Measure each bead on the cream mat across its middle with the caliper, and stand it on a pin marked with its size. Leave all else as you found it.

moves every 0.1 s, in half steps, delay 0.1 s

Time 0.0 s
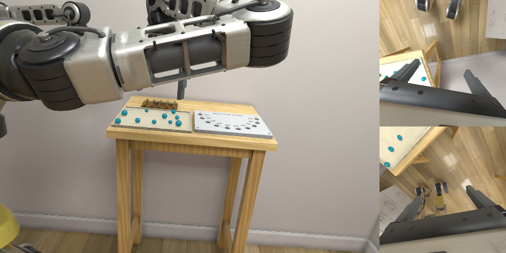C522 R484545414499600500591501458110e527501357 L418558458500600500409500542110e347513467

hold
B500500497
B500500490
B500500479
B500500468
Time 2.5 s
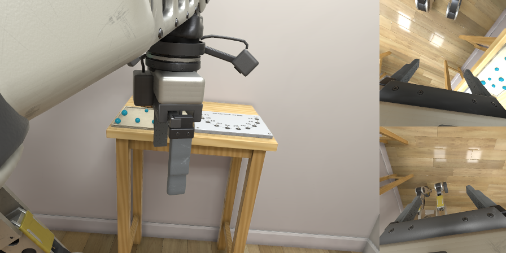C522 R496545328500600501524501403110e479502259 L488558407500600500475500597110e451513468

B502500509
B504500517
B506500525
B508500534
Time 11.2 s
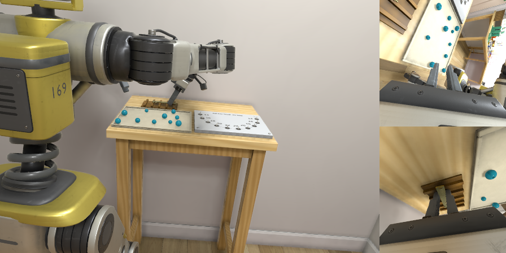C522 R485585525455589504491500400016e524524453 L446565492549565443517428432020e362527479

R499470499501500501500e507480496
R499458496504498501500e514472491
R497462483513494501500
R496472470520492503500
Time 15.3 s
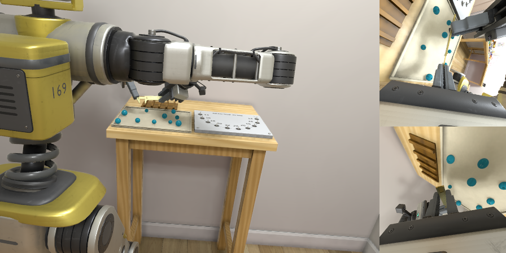C522 R478571494441564549517569430016e553523411 L455571488549565443516428432002e368531480

L489500497
R500500500500502500512
hold
hold
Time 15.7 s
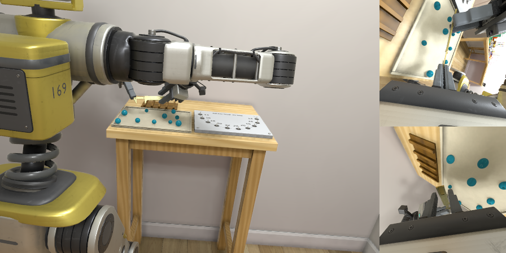C522 R478571494441564549517569430028e553523411 L453571488549565442517428432002e366531479

hold
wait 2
R507500501497500500500 L504500501503500500500
R514500503493500499500 L511500503507502501500
R530502507484504499500 L523502508517504503500
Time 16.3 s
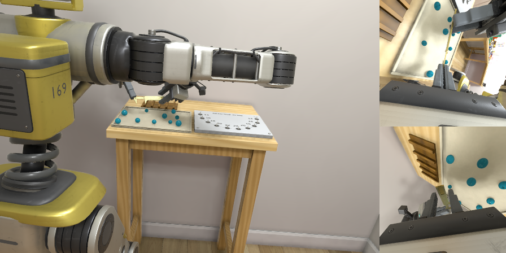C522 R479571494441565548517568429028e553522411 L454571488549566443517429431002e368530480

R541502510475506497500 L534504514527504504500
R550502513470506496500 L542506514531506506500
R552502513469506497500e496488518 L544506515533508504500
R555504510467506499500e496488521 L544506518533506504500
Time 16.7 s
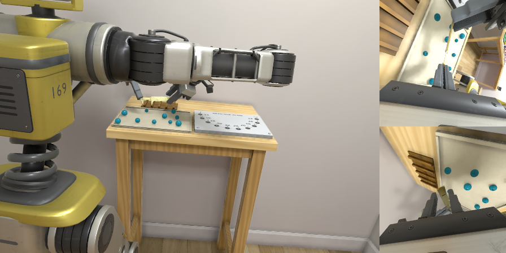C522 R488572496444574537515553417028e552521414 L462572490544578456515445418002e376525480

R554504508466506500500e492492525 L544504518534506506500
R554506508467506501500e490498530 L545506517534506506500
R554504511467506501500e486498531 L545506517534506503500
R554506508467504501500e483498540 L544506515533508504500
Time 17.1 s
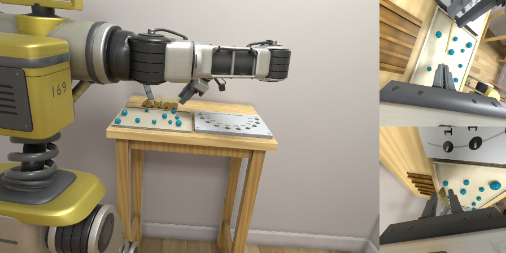C522 R500573498445581520510531405028e550520420 L472574494539588475513468406002e385520479

R552506510467504501490e482498541 L544504515534508506500
R551508508469504503500e479502544 L544506515534506506500
R547508507472502503500e477502542 L540504514530504504500
R533504504482502501500 L527502510520504503500
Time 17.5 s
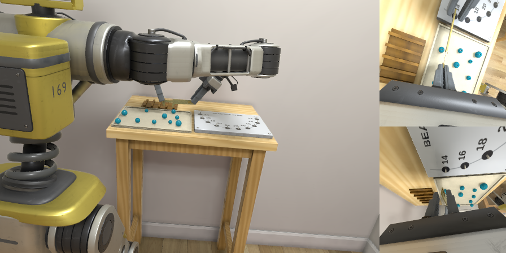C522 R511574500443582502507507401018e546520429 L481575497535594496508492401002e395516476

R517502503489502500500 L514502506511502500500
hold
R501500501 L501500501
L500500500500500500500
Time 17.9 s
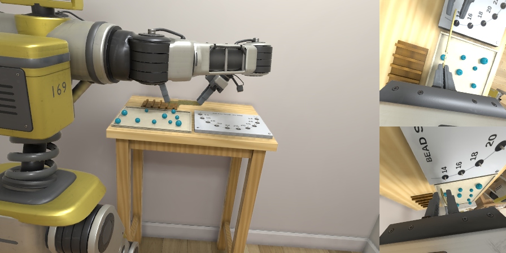C522 R514574501443582496507500400018e544520431 L484575499534594502507500400002e397515475

R501500499500500500482
hold
R500500500
hold
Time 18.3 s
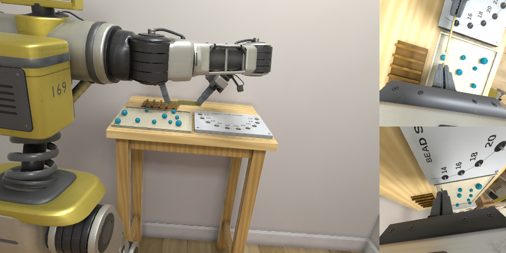C522 R515574501443582496506500400002e544520431 L484575498534594502507500400002e397515475

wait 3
R499502499 L501500501
R497506500 L501504501
R497512500 L503510500
R497522500 L503522503
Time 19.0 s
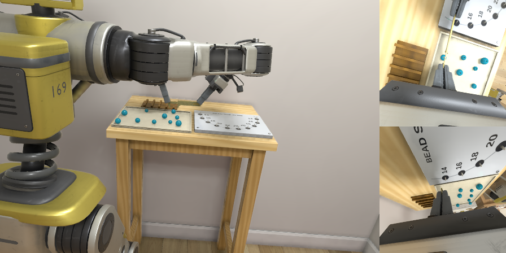C522 R514576501443582496506500400002e544521431 L484577499534594502507500400002e397516475

R497530500 L501528501
R497522500 L503522503
R496510499 L506510500
R494504497 L506502500
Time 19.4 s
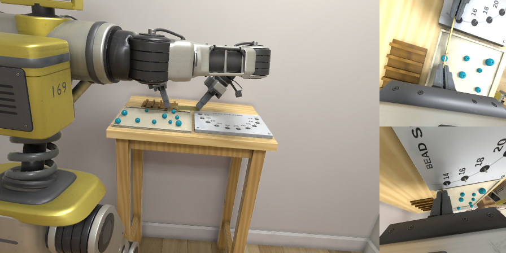C522 R514580501443582496506500400002e544522432 L485581499534594502507500400002e398519475

R496502499 L504500501
R497500500
hold
hold
L501500501
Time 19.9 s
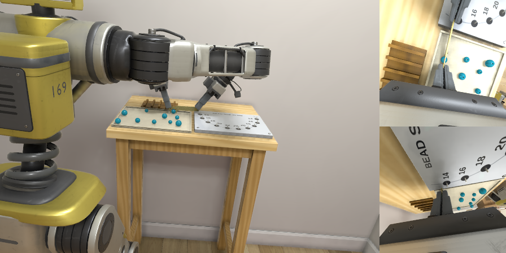C522 R513580501443582497506500400002e544522432 L486581499534594502507500400002e399519475

hold
R499500499
hold
hold
hold
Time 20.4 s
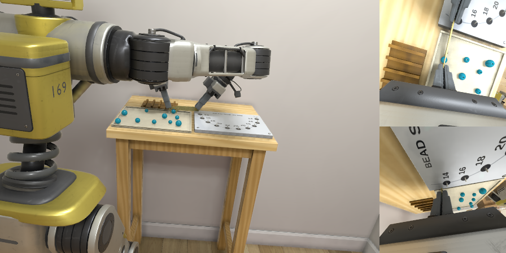C522 R513580501443582497506500400002e544522432 L486581499534594502507500400002e399519475

R500500500 L499498501
R503496500 L494494500
R507484499 L494484500
R508474497 L493472499
R500474486 L489474486
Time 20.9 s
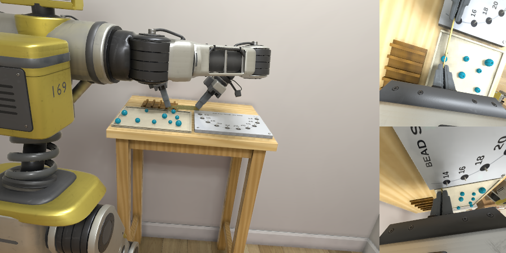C522 R514578501443582497506500400002e544521431 L485579499534594502507500400002e398517475

R489482472 L483480472500500500500
R477490449 L473490451
R470498434 L466496435
R473504442 L469502444
